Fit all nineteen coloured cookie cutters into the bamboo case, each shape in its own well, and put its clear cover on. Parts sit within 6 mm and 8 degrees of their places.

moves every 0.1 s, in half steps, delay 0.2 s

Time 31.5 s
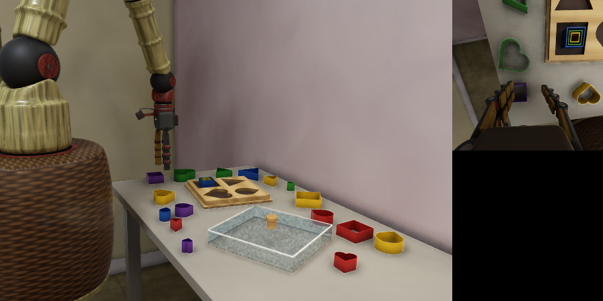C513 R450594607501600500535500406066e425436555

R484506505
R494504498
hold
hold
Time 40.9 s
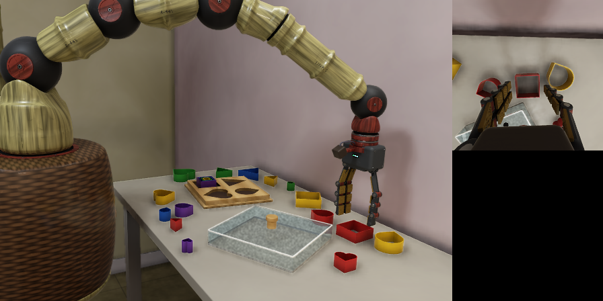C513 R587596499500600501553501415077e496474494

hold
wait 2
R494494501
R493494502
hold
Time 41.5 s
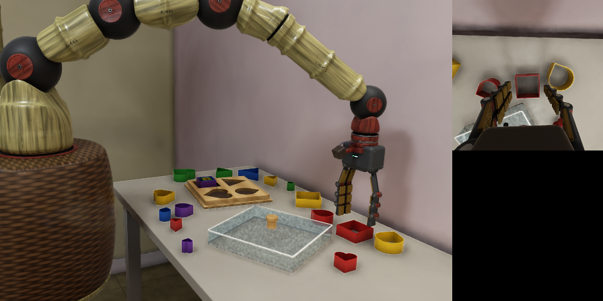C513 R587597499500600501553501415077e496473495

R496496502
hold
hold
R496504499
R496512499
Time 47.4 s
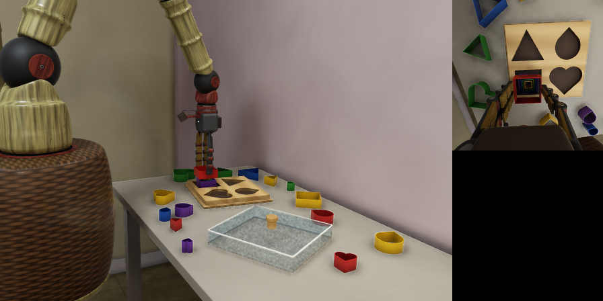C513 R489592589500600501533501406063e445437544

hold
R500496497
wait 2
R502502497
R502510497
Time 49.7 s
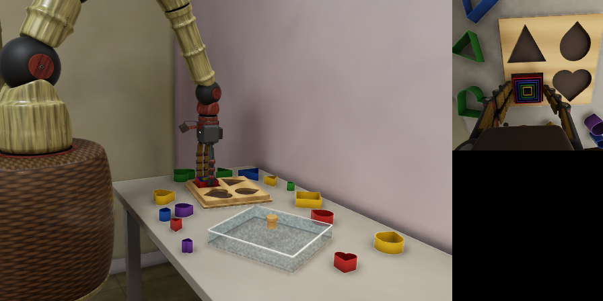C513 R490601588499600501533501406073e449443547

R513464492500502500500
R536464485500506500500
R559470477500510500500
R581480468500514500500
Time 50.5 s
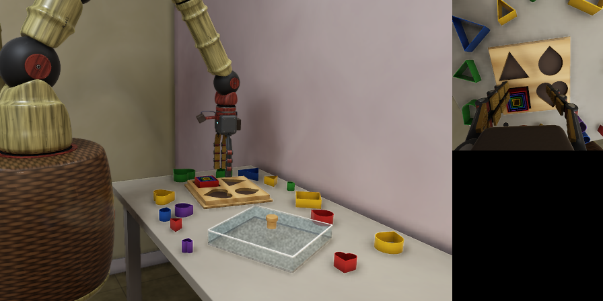C513 R507592582499600501524501403088e455441540

R600496459501518498500
R600496459501518498500
R601498460500518497500
R601498460500518497500
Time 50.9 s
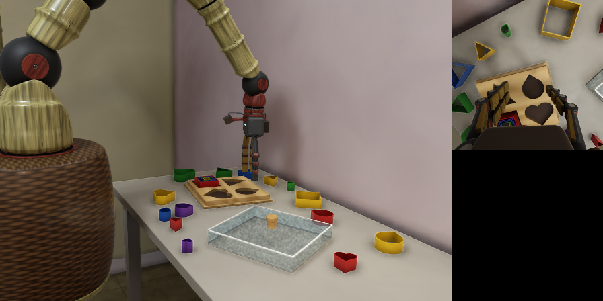C513 R528592574499600501510501401088e466446535

R600498462500518497500
R596504461498516499500
R589512464498516499500
R574516470501514498500
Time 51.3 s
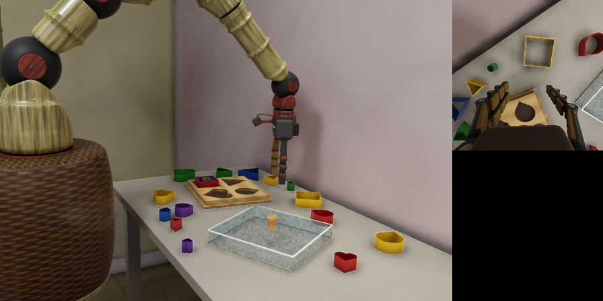C513 R550592565500600501497501400088e476455530

R557514477501510498500
R533510485500506497500
R514508495
R503502500
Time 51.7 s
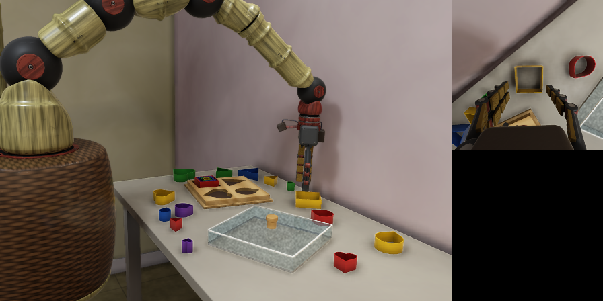C513 R567595559499600501487501401088e485466526

hold
R498496499
hold
hold
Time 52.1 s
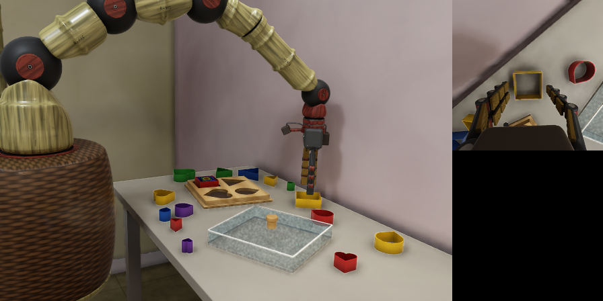C513 R569597558500600500486500401088e486468526

hold
R497506500
R496514499
R496522499
R498524499
R497522500
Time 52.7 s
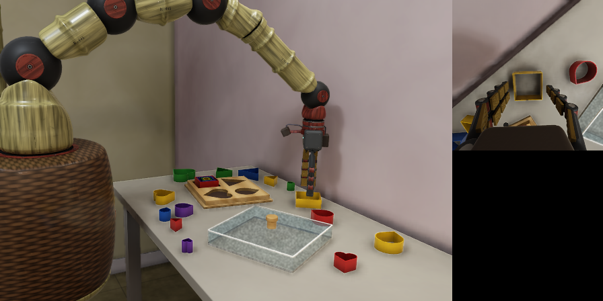C513 R569599558500600500486500401088e487469527

R496514499
R497504498
R497498498
hold
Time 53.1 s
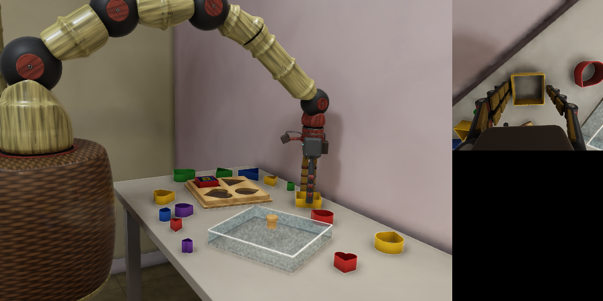C513 R569604558500600500486500401088e488473527

R497496500500500500485
hold
hold
R498496499
hold
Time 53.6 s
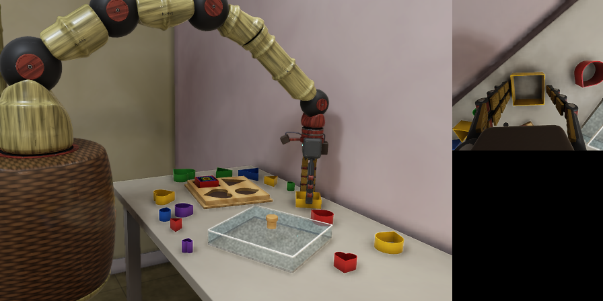C513 R569604558500600500486500401088e488473527

hold
hold
hold
hold
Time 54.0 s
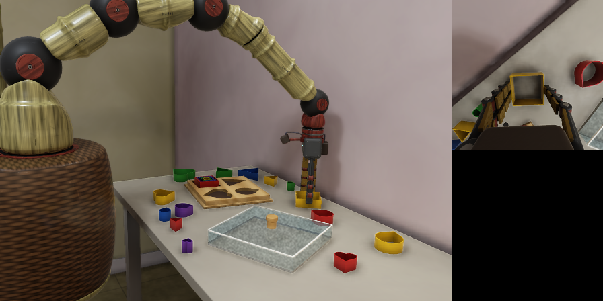C513 R569604558500600500486500401074e488473527

R498488499
R498476499
R496460499
R490452500
R474446508500496500500
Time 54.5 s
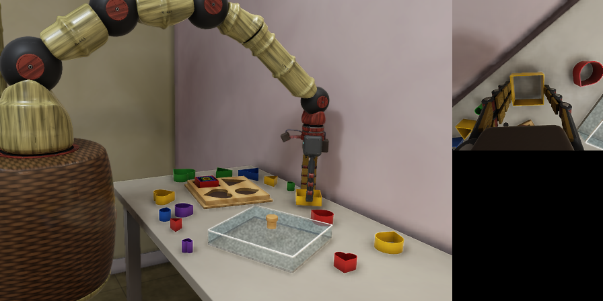C513 R569601558500600500486500401074e488471527

R455448517500492500500
R429458525500488500500
R410472531500486500500
R401484536500484500500
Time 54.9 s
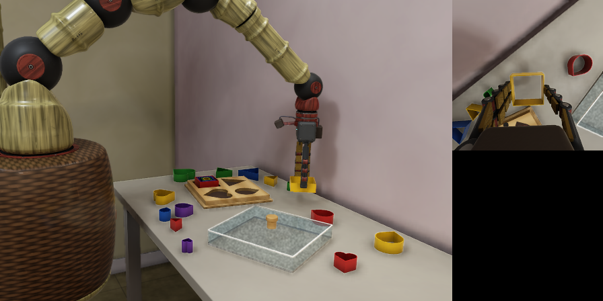C513 R562591561501600501490501401074e483462527

R398492537500482500500
R398496537500482503500
R399498535500482503500
R401498534500484503500
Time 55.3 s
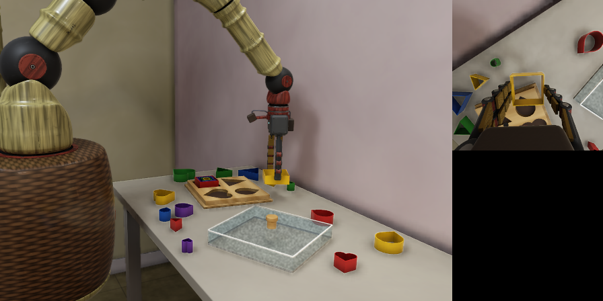C513 R542589568501600501502501400074e472450531

R399496532499484502500
R399494535500482500500
R398498534502482501500
R401500534500482503500
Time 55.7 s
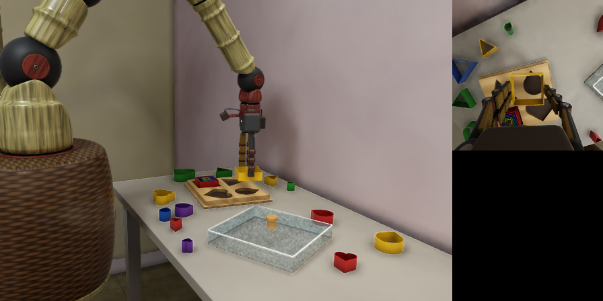C513 R521589577501600500515500401074e461443535

R403504533500484503500
R413508530502486501500
R425510524502488501500
R447508515500490503500
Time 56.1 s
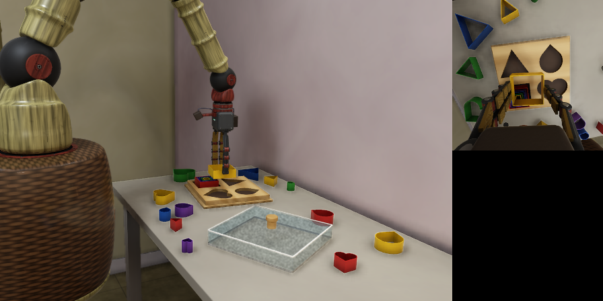C513 R500590585501600500527500404074e451438540

R466502509500494503500
R485500504
hold
R500498497
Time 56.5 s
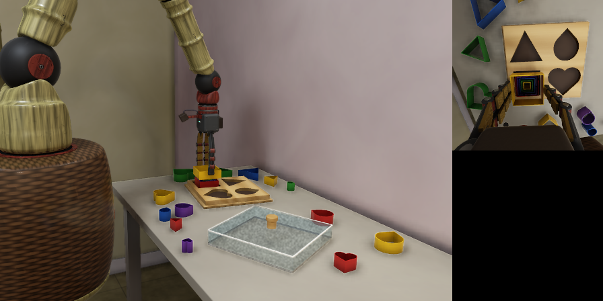C513 R489592588500600500533500406074e446437544

hold
hold
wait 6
R500502497
R500510497
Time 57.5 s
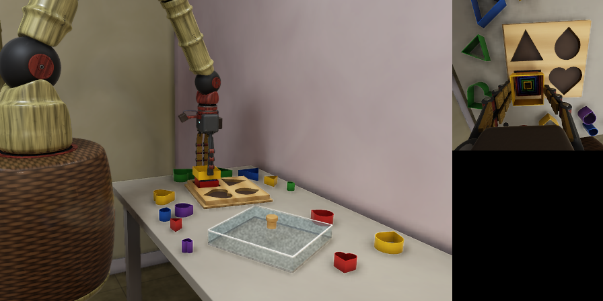C513 R489592589500600501533501406074e446438544

R500518497
R500522497
R498522496
R498518496
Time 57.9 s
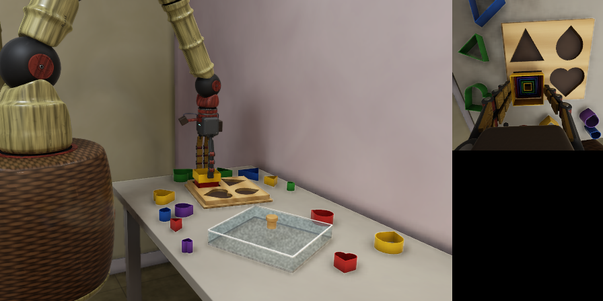C513 R490595589500600501533501406074e447439545

R500512497501498498500
R500508497
R500506497
R500504497500500500509
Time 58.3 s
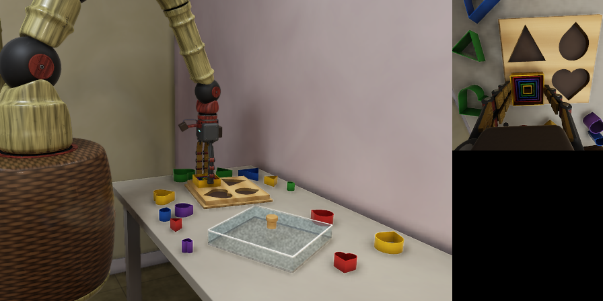C513 R489600588500600501534501406074e448442547

hold
R498498499
hold
hold
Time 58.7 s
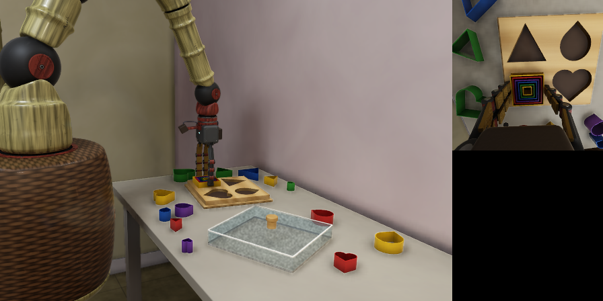C513 R489601588500600501534501406077e449443547

hold
hold
R500490497
R501482496500500500460
R499472492500502500460
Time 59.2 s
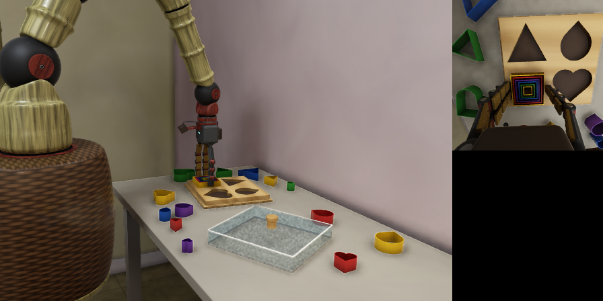C513 R489601589500600501534501406083e449443547

R496466482500502500460
R493464460500504500500
R488468436500506500460
R484478411500508500463
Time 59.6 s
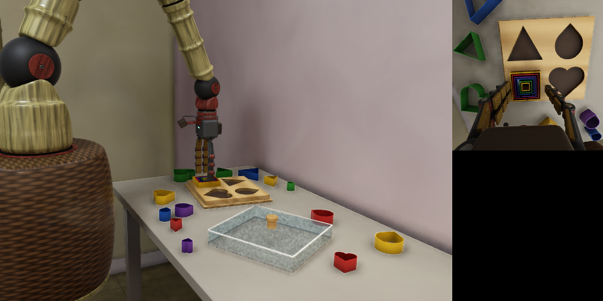C513 R489595586500600501533501405079e447440545

R480488396500510500500
R479496390500510500500
R478498392500510500500
R478498392499510502500
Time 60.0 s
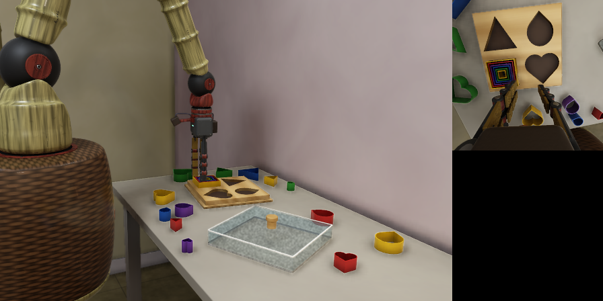C513 R485592567500600501526501404045e445432535

R478496392497512500500
R479498390497512500500
R479498390498510499500
R479498390500510500500
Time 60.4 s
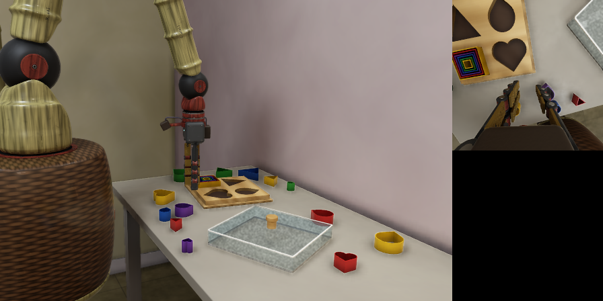C513 R481592545500600501519501402039e444428523

R479498390499510502500
R480504393497510500500
R481510401497510500500
R483514418497508500500
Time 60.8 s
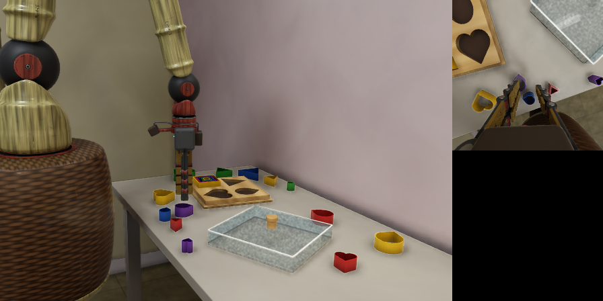C513 R476592522500600502511502401039e443425510

R486514438498506499500
R491512461
R497508480
R498504493
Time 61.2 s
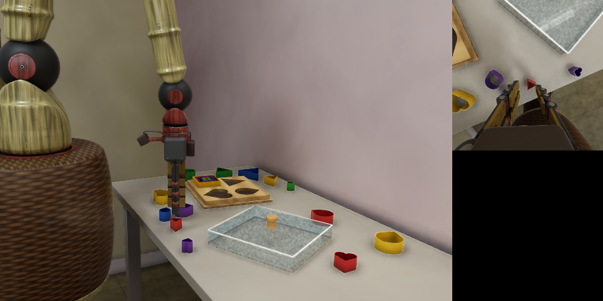C513 R473595506501600502506502400039e445425500

hold
R498498499
hold
R498498499500502500500
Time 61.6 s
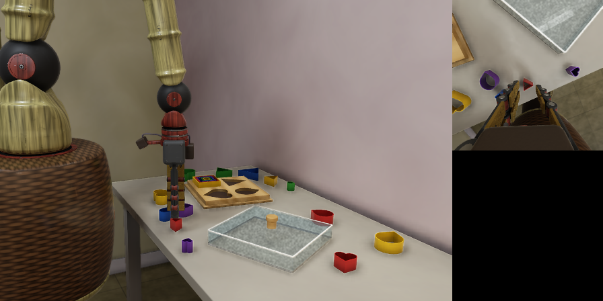C513 R473597505501600501506501400039e446426499

hold
hold
R500506497
R500514497
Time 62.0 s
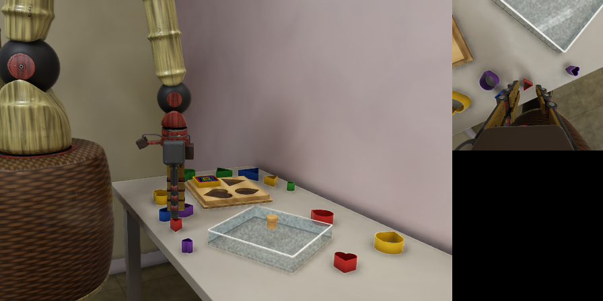C513 R473597505501600501505501400039e446427499

R500522497
R500524500
R498522499
R498514499500500500500
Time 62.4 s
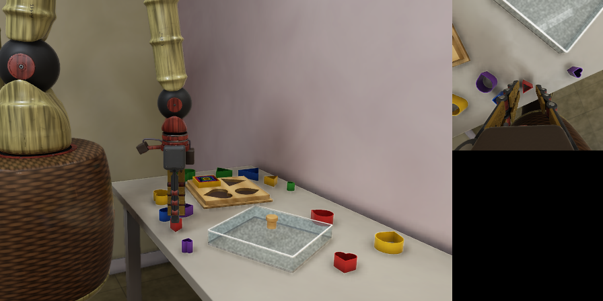C513 R473601504500600501505501400039e449429500

R498506499
hold
hold
R498496499500500500486
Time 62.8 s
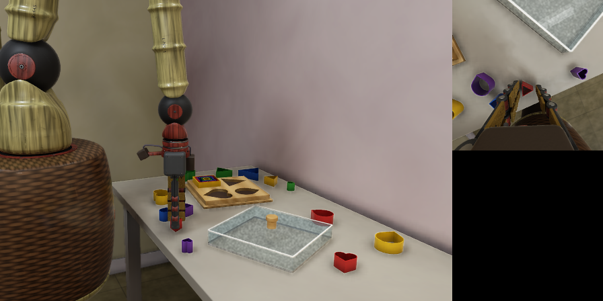C513 R473604504500600501505501400039e452432500

hold
hold
hold
hold
hold
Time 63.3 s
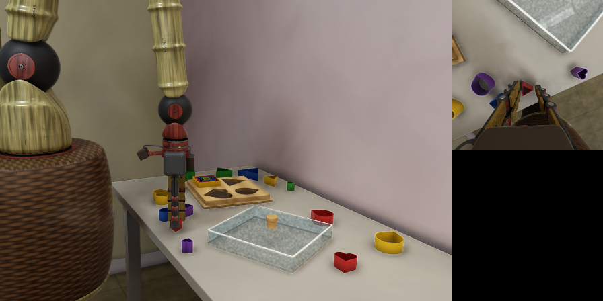C513 R473604504500600501505501400034e452432500

R498498499500500500497
hold
R498496499
R498488499
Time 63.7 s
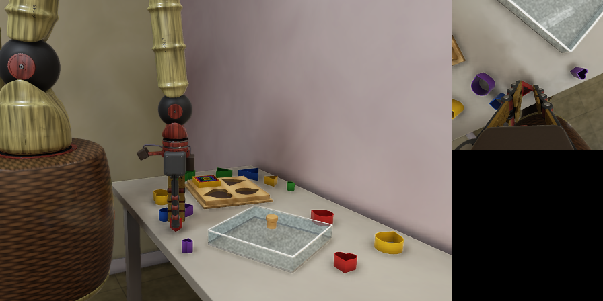C513 R473604504500600501505501400026e452432500

R497478500
R499464502
R501454506
R507446520500502500500
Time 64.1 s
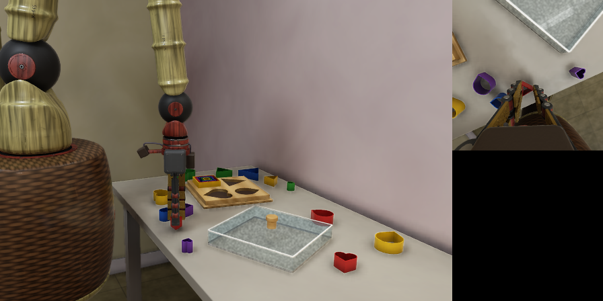C513 R474602504500600501505501400026e450431500

R515450541500504500500
R526460566500504500500
R533472584500506500500
R538484593500508500500
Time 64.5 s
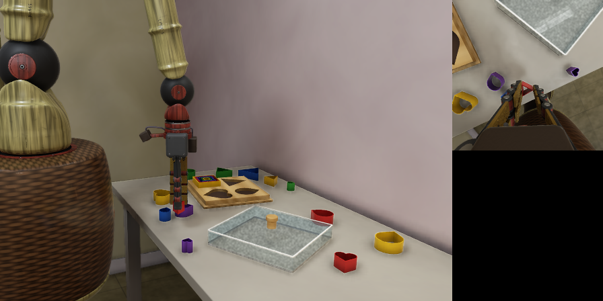C513 R475592509501600501504501400026e443423501

R539494596502508501500
R539498596502506501500
R539498596503506500500
R539498596503508500500
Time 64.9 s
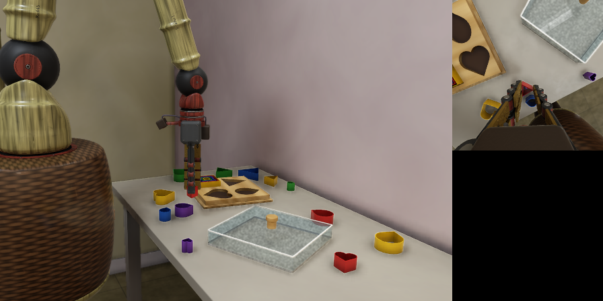C513 R483588528500600500499500400026e443424511

R539498596503508500500
R539498596503508500500
R539498596503506500500
R539498596503506500500
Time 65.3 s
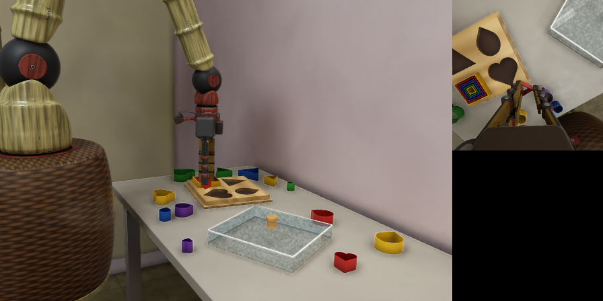C513 R492588549500600500493500400026e446428522

R540498594501508498500
R538498593501508498500
R538498593503506500500
R536500586503506500500
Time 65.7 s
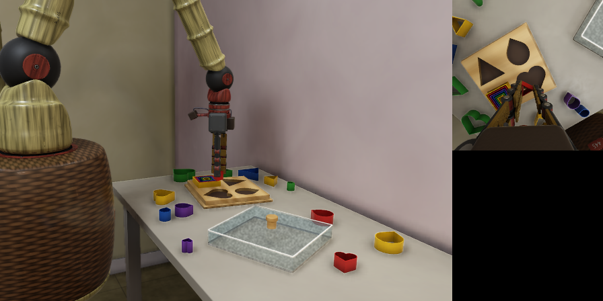C513 R500588569500600500488500401026e450434533

R533504579503506500500
R525508561503506500500
R517508540
R509506519
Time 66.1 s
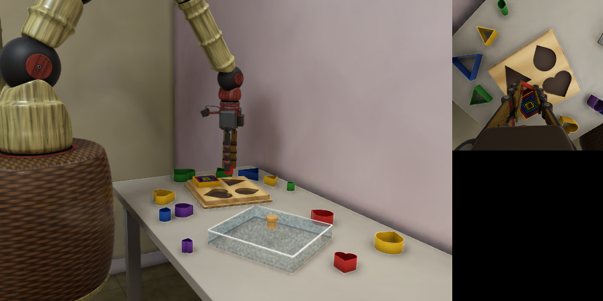C513 R508589589500600500484500401026e454442543

R504502508
R500502500
hold
hold
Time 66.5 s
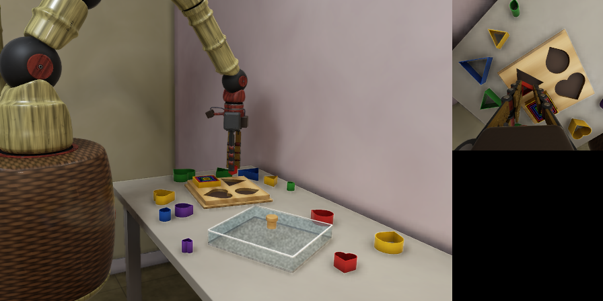C513 R511591595500600501482501402026e456445546

hold
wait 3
R499496494
hold
hold
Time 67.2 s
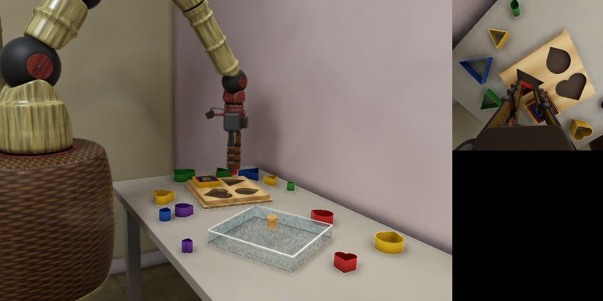C513 R511592595500600501482501402026e456446546

hold
R498504499
R498512499
R498520499
R501524498
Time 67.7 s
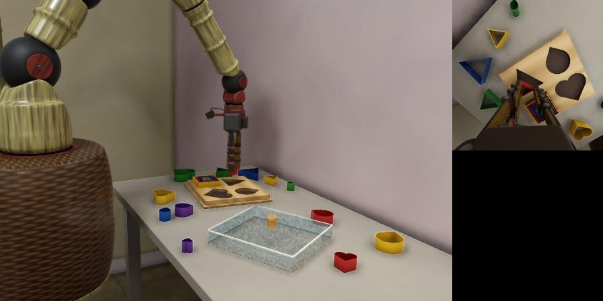C513 R511592595500600501482501402026e456446546

R500524497
R498522496
R498516496
R498508496500502500509
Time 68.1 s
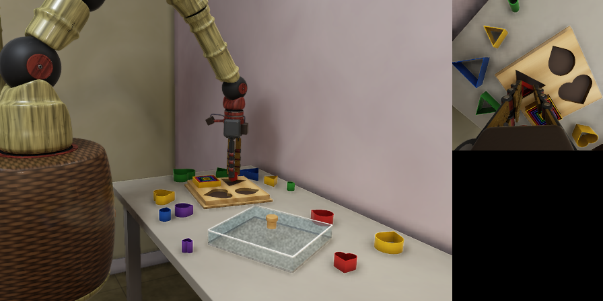C513 R511597595500600501482501402026e458450548

R500502497
hold
hold
hold
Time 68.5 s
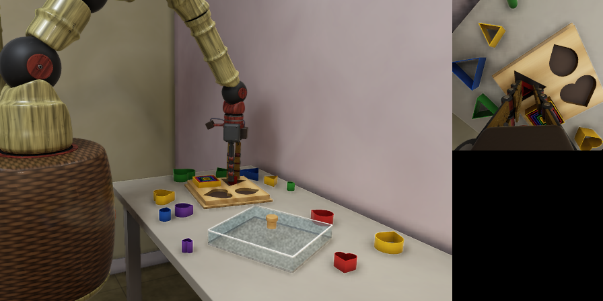C513 R511600595500600501481501402026e458451548

hold
Re510500507
R498488496
R500482497500498500520
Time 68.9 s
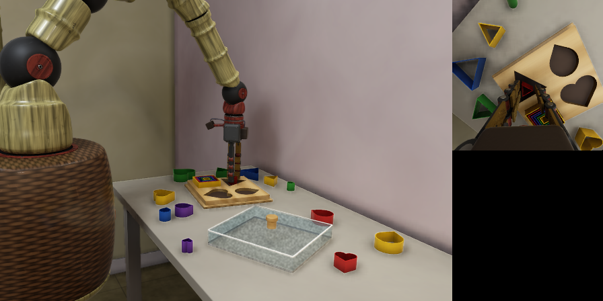C513 R511600595500600501481501402035e459452548

R504472501
R512466501500496500500
R534464508500490500500
R559470514500484500500
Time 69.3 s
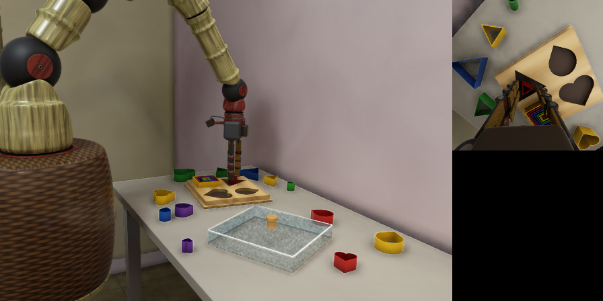C513 R511598595500600501482501402045e458449548

R582482521500478500500
R594492525500474500500
R595500526501474498500
R591506525501476498500
